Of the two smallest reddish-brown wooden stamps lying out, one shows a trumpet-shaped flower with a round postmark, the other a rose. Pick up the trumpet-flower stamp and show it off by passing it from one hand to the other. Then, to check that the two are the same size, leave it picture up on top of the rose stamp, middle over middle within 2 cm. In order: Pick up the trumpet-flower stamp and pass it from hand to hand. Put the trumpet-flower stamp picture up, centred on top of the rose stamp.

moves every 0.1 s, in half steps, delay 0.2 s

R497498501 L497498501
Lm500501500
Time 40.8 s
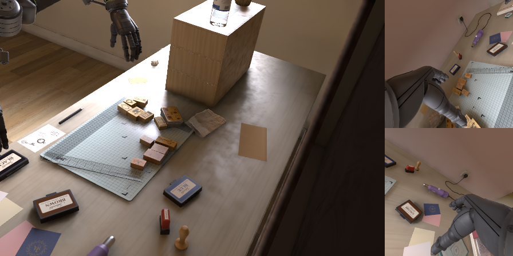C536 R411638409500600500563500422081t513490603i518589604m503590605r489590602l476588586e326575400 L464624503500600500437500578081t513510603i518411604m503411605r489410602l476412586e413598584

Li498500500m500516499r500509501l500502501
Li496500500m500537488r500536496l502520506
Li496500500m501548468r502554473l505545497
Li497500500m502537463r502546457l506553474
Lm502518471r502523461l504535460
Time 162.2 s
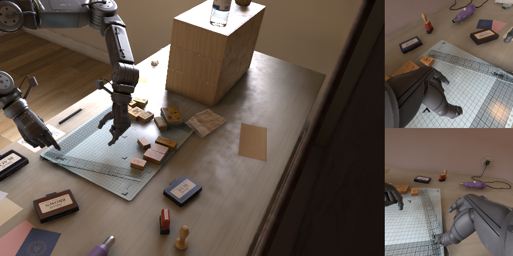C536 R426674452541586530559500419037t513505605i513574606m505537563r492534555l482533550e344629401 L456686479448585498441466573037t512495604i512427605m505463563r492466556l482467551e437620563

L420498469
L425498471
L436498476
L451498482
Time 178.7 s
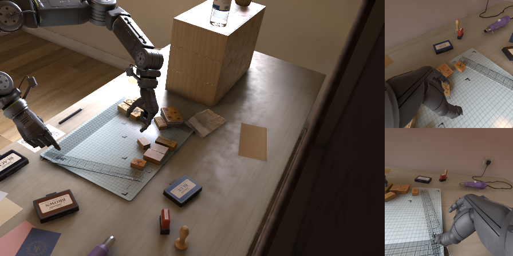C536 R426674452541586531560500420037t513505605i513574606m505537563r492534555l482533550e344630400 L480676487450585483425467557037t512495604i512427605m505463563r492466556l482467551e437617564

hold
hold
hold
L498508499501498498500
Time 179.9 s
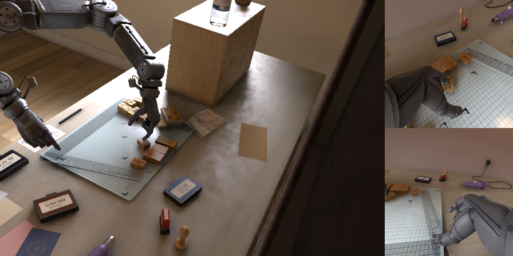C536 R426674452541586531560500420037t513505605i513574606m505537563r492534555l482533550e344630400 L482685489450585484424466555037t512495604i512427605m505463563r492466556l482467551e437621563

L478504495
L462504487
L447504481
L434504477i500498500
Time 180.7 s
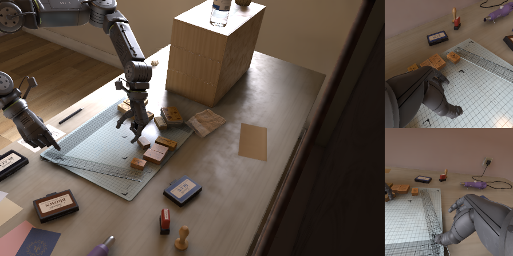C536 R426674451541586531560501420037t513505605i513574606m505537563r492534555l482533550e344630400 L472686484451586484424466555038t512495604i513426605m505463563r492466556l482467551e437617564

L417498470
L417498470
L417498470
L418498468
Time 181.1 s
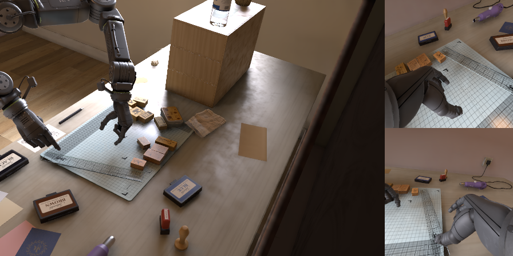C536 R426674452541586531560500420037t513505605i513574606m505537563r492534555l482533550e344630400 L459686479451586484424466555037t512495604i513426605m505463563r492466556l482467551e436615565

L418498468
L418498468
L419498470
L425498473
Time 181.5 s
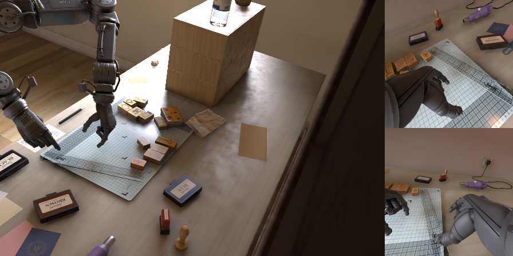C536 R426674452541586531560500420037t513505605i513574606m505537563r492534555l482533550e344630400 L447686474451586484424466555037t512495604i513426605m505463563r492466556l482467551e436616564

L436498476
L451498482
L464496486
L480478491
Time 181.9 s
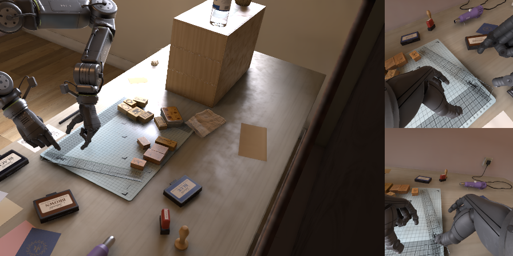C536 R426674452541586531560500420037t513505605i513574606m505537563r492534555l482533550e344630400 L436686470451585484424466555037t512495604i513426605m505463563r492466556l482467551e437621563

R499500502 L493456490498502499500
R509502510e516492514 L513426482492506499500
R521508522e528490526 L529406469484512497500
R538516539498502499500e541506545 L547398453476516494500
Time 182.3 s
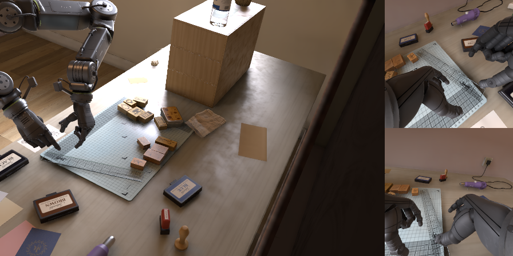C536 R426674452541586531560500420037t513505605i513574606m505537563r492534555l482533550e344630400 L433683468451585484424466556037t512495604i513426605m505463563r492466556l482467551e437622563

R550528549e547528561 L558402443472518494500
R550536549e539552564 L559412441472518494500
R543542541e526560555 L555424446476516494500
R529540528e517552545 L541438457480512496500
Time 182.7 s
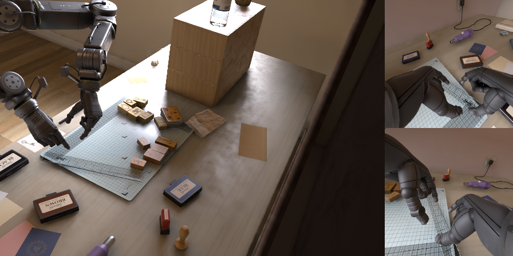C536 R432678457541586530559500420037t513505605i513574606m505537563r492534555l482533550e349630406 L441668461451585478428475565037t512495604i513426605m505463563r492466556l482467551e438622562

R516534518 L527454468485508495500
R507522510 L514470482
hold
hold
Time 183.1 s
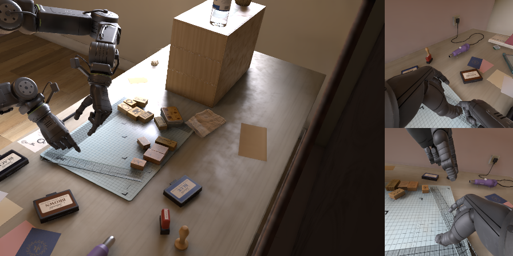C536 R437684462541586530559500419037t513505605i513574606m505537563r492534555l482533550e352638413 L448658454452583473432484572037t512495604i513426605m505463563r492466556l482467551e440628557

hold
hold
R490488493 L511502514502498501500
R482476487 L526506529505496502500
R467462472 L549512552510494502500
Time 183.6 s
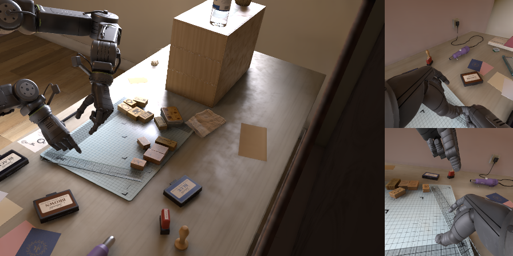C536 R438685462542586530559500419037t513505605i513574606m505537563r492534555l482533550e352639414 L449657453452583472432486572037t512495604i513426605m505463563r492466556l482467551e440628556

R454456462 L567518571512492503500
R448456455 L579522583514492502500
R450462456e463468446 L584528588516492503500
R458472462e471462456 L584534588516490503500
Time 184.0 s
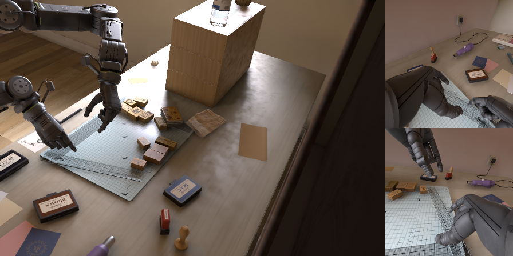C536 R434680459542586530559500419037t513505605i513574606m505537563r492534555l482533550e350637409 L455659460452583474431482570037t512495604i513426605m505463563r492466556l482467551e439623560

R469478471e481464470 L584542588516490503500
R480486482e488474482 L581550584516490503500
L576560580516490503500
L566564569514490502500
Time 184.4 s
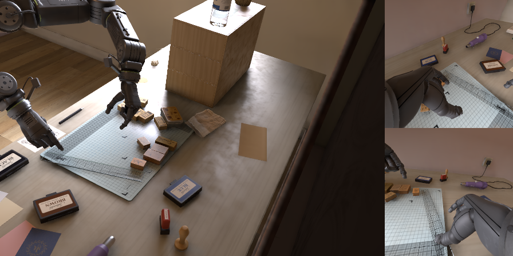C536 R427675453542586530559499419037t513505605i513574606m505537563r492534555l482533550e345632402 L468664473451584478428475565037t512495604i513426605m505463563r492466556l482467551e437615564

L551566558514490502500
L535556540
L519546526508496501500
L509528515
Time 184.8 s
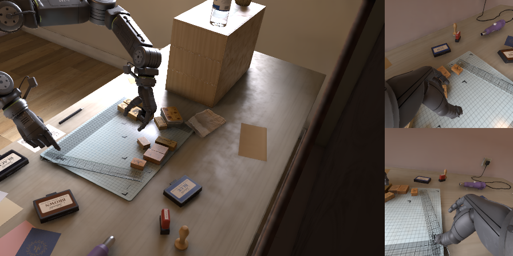C536 R426675451542586530559500419037t513505605i513574606m505537563r492534555l482533550e344630401 L479674485450585482425468559037t512495604i513426605m505463563r492466556l482467551e437616564

hold
hold
hold
hold
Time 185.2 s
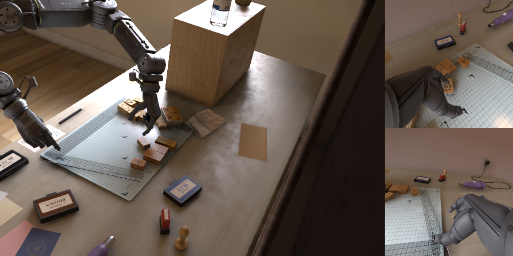C536 R426674451542586530559500419037t513505605i513574606m505537563r492534555l482533550e344630400 L482680488449585484425466556037t512495604i513426605m505463563r492466556l482467551e437619563

L497506501501500498500
L497516501501498498500
L497524501
L499526502
L499522502
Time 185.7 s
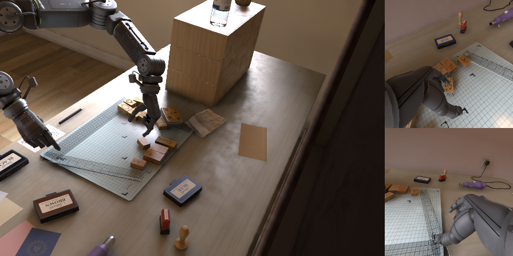C536 R426674451542586530559500419037t513505605i513574606m505537563r492534555l482533550e344630401 L482682488450585484424466556037t512495604i513426605m505463563r492466556l482467551e437619563

L497518501
hold
L496506500
L487504499
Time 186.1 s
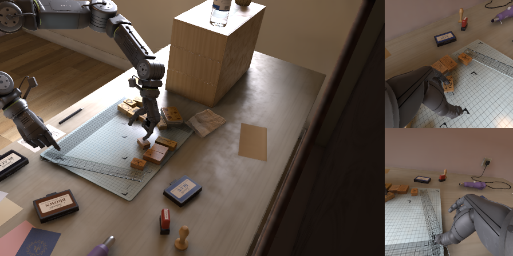C536 R426674451542586530559500419037t513505605i513574606m505537563r492534555l482533550e344630401 L482685488450585484424466555037t512495604i513427605m505463563r492466556l482467551e437621563

L478504495
L463504490
L448504483i500499501
L434504477
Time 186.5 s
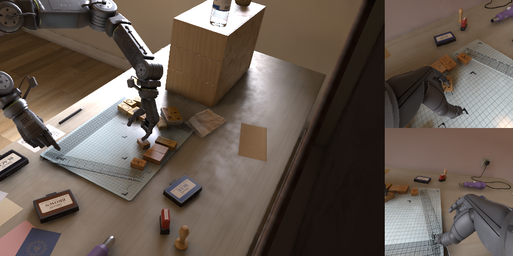C536 R426674451542586530559500419037t513505605i513574606m505537563r492534555l482533550e344630401 L481686488451586484424467555037t512495604i513427605m505463563r492466556l482467551e437621563

L425504473i499498500
L419500470
L417496470
L415496469i500501500
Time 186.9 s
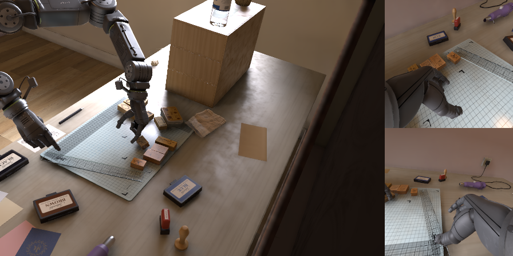C536 R426675451542586530559500419037t513505605i513574606m505537563r492534555l482533550e344630401 L472686484451586484424466555037t512495604i513426606m505463563r492466556l482467551e437617564

L417496470i500501500
L417498470
L417498470
L417498470
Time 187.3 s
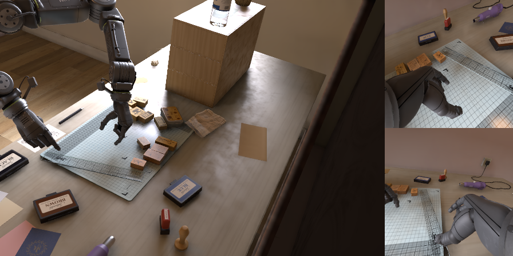C536 R426674451542586530559500419037t513505605i513574606m505537563r492534555l482533550e344630401 L459686479451586484424466555037t512495604i512426605m505463563r492466556l482467551e436614565

L417498470
L418500468
L420500469
L427498472
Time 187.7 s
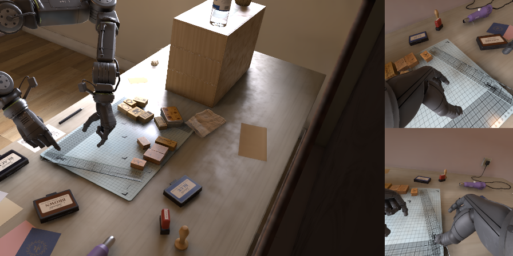C536 R426674451542586530559500419037t513505605i513574606m505537563r492534555l482533550e344630401 L447686474450585484424466555037t512495604i512427605m505463563r492466556l482467551e436615564

L435498478
L451498482
L464496488
L478478490
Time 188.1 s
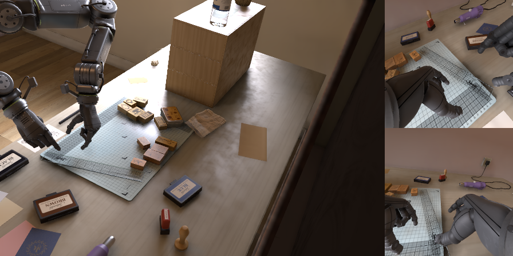C536 R426674451542586530559500419037t513505605i513574606m505537563r492534555l482533550e344630401 L436686470450585484424466555037t512495604i512427605m505463563r492466556l482467551e437620563

R499500502 L493456490498502499500
R509502510 L513426482492506499500
R521506522 L530406467485512495500
R538516539 L547398453476516494500
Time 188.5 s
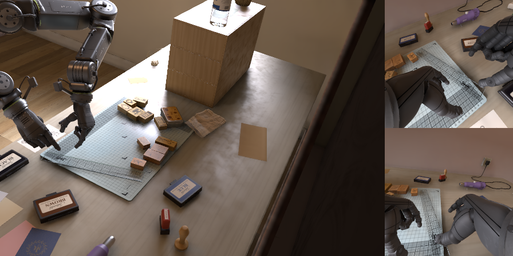C536 R426675451542586530559500419037t513505605i513574606m505537563r492534555l482533550e344630401 L433683468450585484424467556037t512495604i512427605m505463563r492466556l482467551e437622563

R550526551 L558400443472518494500
R550536551e540538562 L559412441472518494500e514536473
R542542543e529552557 L555424446476516494500
R528542530e516550542 L541440457480512496500
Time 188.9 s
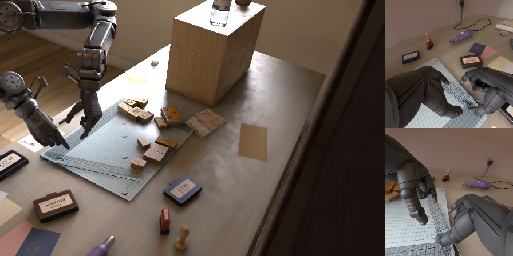C536 R432677457541586530559500419037t513505605i513574606m505537563r492534555l482533550e349631406 L441668461452585478428476565037t512495604i512427605m505463563r492466556l482467551e438622562

R516534518 L527452468485508495500
R507522510 L514470482490506498500
R500512504500500500500 L506484492
R498504504
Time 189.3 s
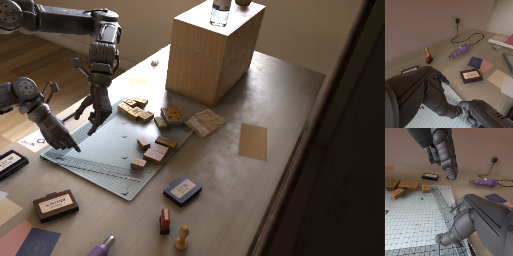C536 R437684462541586530559500419037t513505605i513574606m505537563r492534555l482533550e352638413 L448658454452583473432484572037t512495604i512427605m505463563r492466556l482467551e440627557

hold
hold
hold
R490486493 L511500514503498499500
R481474485 L528504530506496501500
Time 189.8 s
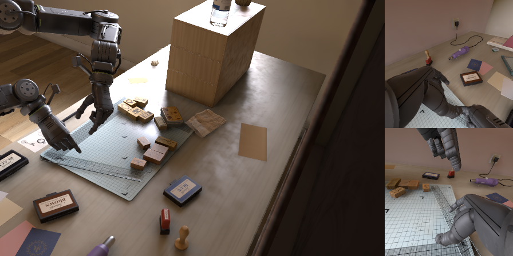C536 R437685463541586530559500419037t513505605i513574606m505537563r492534555l482533550e352639414 L448657453452583472433485573037t512495604i512427605m505463563r492466556l482467551e440628557

R465462471 L551510553510492502500
R454456460 L567516571512490503500
R449458453 L577522583514490504500
R451464454e464470449 L583528589514490502500
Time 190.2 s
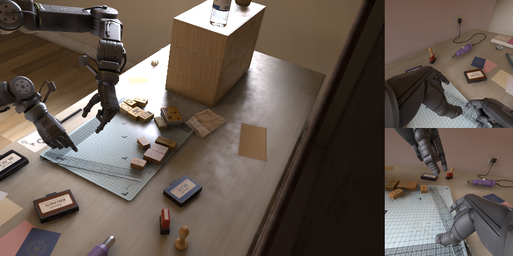C536 R434681460541586530559500419037t513505605i513574606m505537563r492534555l482533550e351638411 L453659458452584474431482571037t512495604i512427605m505463563r492466556l482467551e439625559

R459472464e472464459 L583534589516490503500
R470478474e481464470 L584542588516490503500
R481486485e488474482 L580550586516490503500
Re495484491 L575558582516490503500
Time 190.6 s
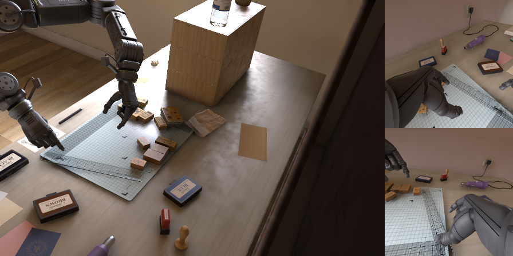C536 R428676453542586530559500419037t513505605i513574606m505537563r492534555l482533550e345633403 L466663472451584477428476565037t512495604i512427605m505463563r492466556l482467551e437615564

L563562570516490503500
L550564555514490502500
L535556540511492500500
L521546527509494500500
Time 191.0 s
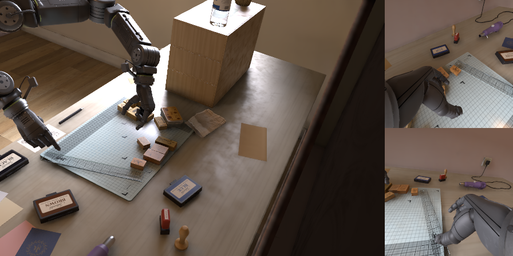C536 R426675452541586530559500419037t513505605i513574606m505537563r492534555l482533550e344630401 L478672484450585482426469559037t512495604i512427605m505463563r492466556l482467551e436614565

L511530516
hold
hold
hold
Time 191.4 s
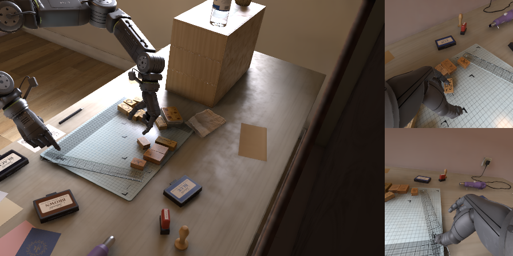C536 R426675452541586530559500419037t513505605i513574606m505537563r492534555l482533550e344630401 L482680489450585484424466555037t512495604i512427605m505463563r492466556l482467551e437617564

hold
L496506498
L496516498
L496524498
L498526499498502499500
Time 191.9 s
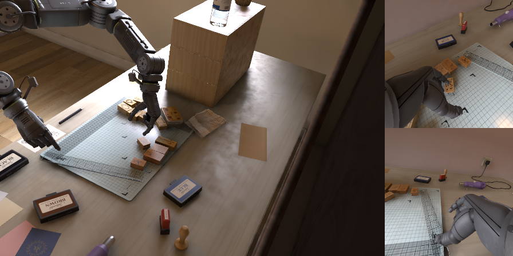C536 R426675452541586530559500419037t513505605i513574606m505537563r492534555l482533550e344630401 L482681489450585484424466555037t512495604i512427605m505463563r492466556l482467551e437618563

L498524499
L497518501
L497512501500500500500
L496506500
